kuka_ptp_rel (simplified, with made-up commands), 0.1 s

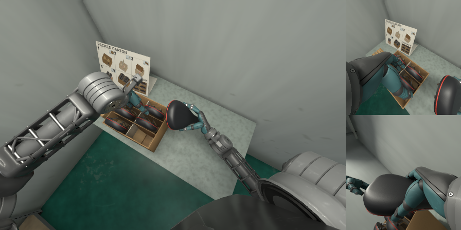R joints -45 4 2 126 143 -22 -61, 376 -181 330, 63 78 -3, 76 -60 25, 96, tips 14 -15 122, 21 110 122, 3 100 126, -13 102 121. L joints 80 27 -78 109 67 -85 94, 468 -34 434, -30 -31 -90, -94 -9 34, 74, tips 15 -3 124, 24 -91 126, 6 -91 125, -10 -40 66. Torso joints 457. Base. Head -30 68. Camera 209 -29 896, 32 -19 -93, -50 -86 0

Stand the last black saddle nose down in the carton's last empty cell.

R: PTP_REL {A1 -0.18, A2 -1.32, A3 0.00, A4 0.85, A5 0.59, A6 0.61, A7 -0.41}
R: GRIP(90.5)
L: PTP_REL {A1 0.56, A2 -2.07, A3 0.74, A4 -1.07, A5 1.36, A6 -1.99, A7 4.34}
L: GRIP(73.6)
SET_torso({t1 -1.5})
